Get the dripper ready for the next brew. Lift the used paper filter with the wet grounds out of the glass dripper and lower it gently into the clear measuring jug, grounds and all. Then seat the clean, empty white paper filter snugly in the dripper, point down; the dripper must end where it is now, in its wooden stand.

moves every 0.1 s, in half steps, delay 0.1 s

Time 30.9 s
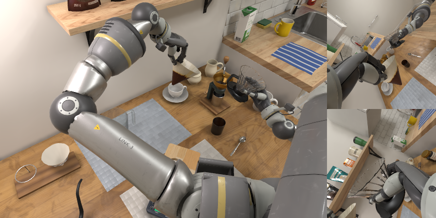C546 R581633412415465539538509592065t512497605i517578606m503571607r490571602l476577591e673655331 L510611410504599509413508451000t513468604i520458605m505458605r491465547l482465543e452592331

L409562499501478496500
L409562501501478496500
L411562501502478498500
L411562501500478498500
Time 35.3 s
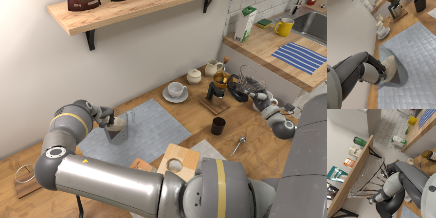C546 R581633412415465539538509592065t512497605i517578606m503571606r490571602l477577590e673655331 L447687407501600502452502412000t512468604i520457605m506458605r491464547l482465543e443616316

hold
L500498502t501491497m499504498
L501498504t500496499i499501499m500502499
L503496506t500501500i500499500m500499500
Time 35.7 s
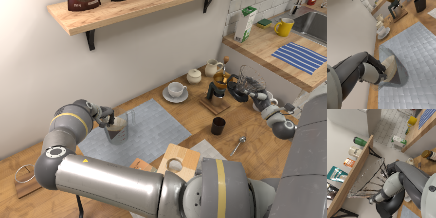C546 R581633412415465539538509592065t512497605i517578606m503571606r490571602l477577590e673655331 L447687408501600502452502412000t512468604i520457605m506458605r491464547l482465543e444616316

L503492506
L503482504t500501500i500499500m500499500
L502474500i500499500m500499500
L500470498t500502500i500497500m500497500
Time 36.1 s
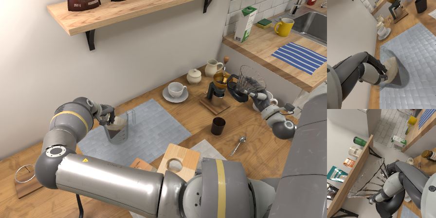C546 R581633412415465539538509592065t512497605i517578606m503571606r490571602l477577590e673655331 L448684408500600502452502412001t512470604i520456605m506457605r491464547l482465543e443616315

L500468500504500497500t500506500i500493500m500493500r500500501l500500501
L500464498511500494500t500509500i500489500m500488500r500500503l500501503
L497456496518500489500t500508500i500490500m500489500r500501503
L497448494524500486500t500504500r500502505l501502505
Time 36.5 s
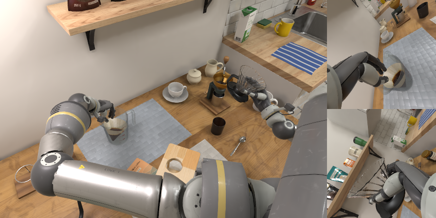C546 R581633412415465539538509592065t512497605i517578606m503571606r490571602l477577590e673655331 L448675408505599509452510413019t512477604i520446605m506446605r491464549l481466545e442617310

L497442496530500483500r500501503l500500503
L497440496532500483500r500499503
L499444496528500483500r500500502l500500501
L499456496522500486500
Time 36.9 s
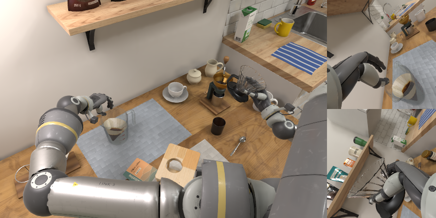C546 R581633412415465539538509592065t512497605i517578606m503571606r490571602l477577590e673655331 L448663408516594530455534418023t512479604i520444605m506443605r491465553l481466548e441620301

L498470498517500491500r500500501
L498486500r500500501l501500501
L500496500r500500501
hold
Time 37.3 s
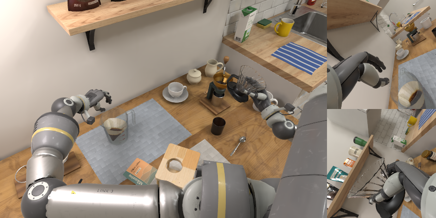C546 R581633412415465539538509592065t512497605i517578606m503571606r490571602l477577590e673655331 L448659408520591537456542420023t512479604i520444605m506443605r492466555l482467549e441621299

hold
R484502487501494496500 Lr500501501l500501501
R467506471501488494500
R448510454502482489500
R436512444502478488500
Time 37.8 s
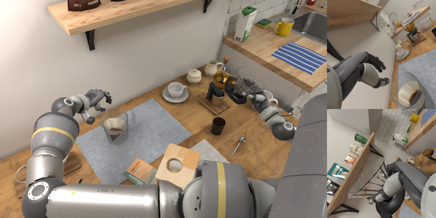C546 R578634409412467535534508594065t512497605i517578606m503571606r490571602l477577590e673655331 L448659408520591537456542420023t512479604i520444605m506443605r492466556l482467550e441621299

R429516439504476485500
R429516437504474485500
R427516437504474485500
R427516437504474485500
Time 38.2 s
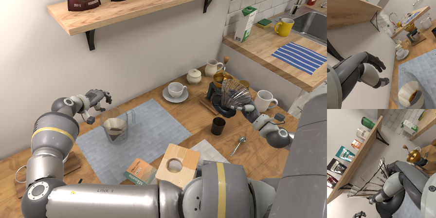C546 R561638394404477516515503599065t512497605i517578606m503571606r490571602l477577590e670654335 L448659408520591537456542420023t512479604i520444605m506443605r492467556l482468550e441621299

R427514437502474486500
R427516437502474486500
R427516437504474485500
R427516437504474485500
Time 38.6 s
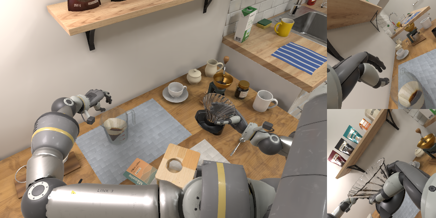C546 R545642379401488496496500600065t512497605i517578606m503571606r490571602l477577590e664651342 L448659408520591537456542420023t512479604i520444605m506443605r492467556l482468550e441621299

R427514437504474485500
R427514437504474485500
R427516437502474486500e443462546
R427516439502474486500e437448549
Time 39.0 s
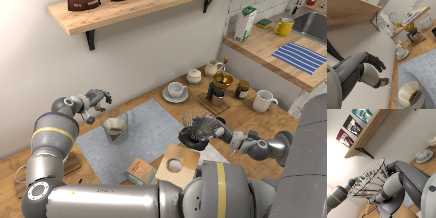C546 R531645367402497480480498598065t512497605i517578606m503571606r490571602l477577590e656647349 L448659408520591537456542420023t512479604i520444605m506443605r492467556l482468550e441621299

R436520446502478488500e438456541
R448526456502482489500
R467534471501488494500
R481538485501494496500
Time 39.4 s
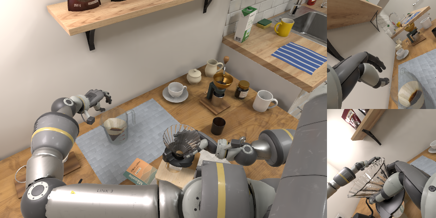C546 R517651353408507462462500593065t512497605i517578606m503571606r490571602l477577590e642640357 L448659408520591537456542420023t512479604i520444605m506443605r492467556l482468550e441621299

R493538493
R498532498
R500520500
Ri499479500m501492499l498500500
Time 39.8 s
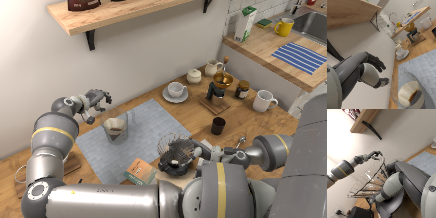C546 R515658352408508461461500592065t512497605i517578606m503571606r490571602l477577590e641645356 L448659408520591537456542420023t512479604i520444605m506443605r492467556l482468550e441621299

hold
hold
R502504500
R504508501
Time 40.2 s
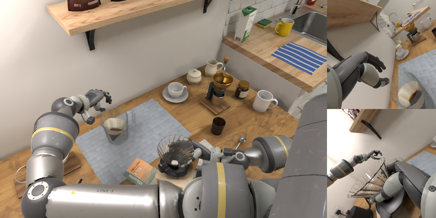C546 R515659352408508461461500592065t512497605i516578606m503571606r490571602l476577590e641646355 L448659408520591537456542420023t512479604i520444605m506443605r492467556l482468550e441621299

R502510502
R502508502
R500508500
R500510500
